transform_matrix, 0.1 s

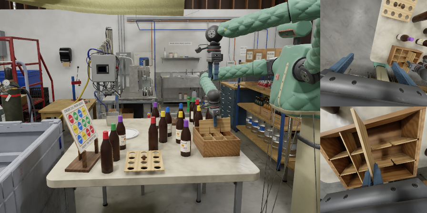R 598 5 171, -8 -1 -100, 5 -100 0, 4. L 726 419 546, 0 0 -100, 0 -100 0, 110. Base. Camera 1053 1752 667, -4 -98 -20, -100 4 -1
right matrix: 0.996 0.045 -0.075 0.598 0.045 -0.999 -0.008 0.005 -0.075 0.004 -0.997 0.171; gripper: 0.004
left matrix: 1.000 0.001 -0.001 0.726 0.001 -1.000 -0.001 0.419 -0.001 0.001 -1.000 0.546; gripper: 0.110
base: 0.000 0.000 0.000

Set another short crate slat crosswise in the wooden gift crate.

right matrix: 0.996 0.045 -0.075 0.603 0.045 -0.999 -0.007 0.005 -0.075 0.004 -0.997 0.167; gripper: 0.000
